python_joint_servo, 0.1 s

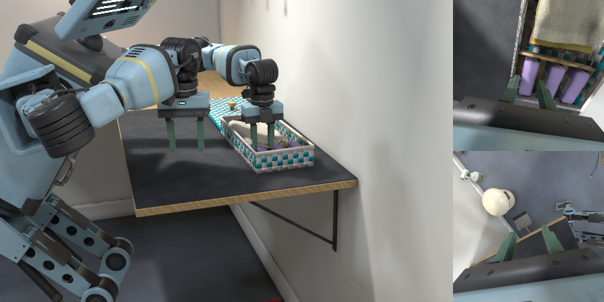R joints 139 67 -84 118 105 -105 -34, 430 -329 183, 1 0 -100, -100 5 -1, 53. L joints 130 1 -99 58 -79 86 -18, 609 -7 71, -1 0 -100, 96 29 -1, 36. Torso joints 306. Base. Camera 575 -1522 590, -4 94 -33, 100 3 -4
right.servo_j([2.423, 1.177, -1.460, 2.064, 1.832, -1.830, -0.594])
right.gripper.move(0.053)
left.servo_j([2.273, 0.024, -1.728, 1.009, -1.383, 1.506, -0.306])
left.gripper.move(0.036)
torso.move(0.306)
base.move(0.000, 0.000, 0.000)

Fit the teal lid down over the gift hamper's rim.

right.servo_j([2.423, 1.175, -1.460, 2.065, 1.832, -1.830, -0.592])
left.servo_j([2.320, 0.086, -1.707, 1.078, -1.363, 1.544, -0.298])
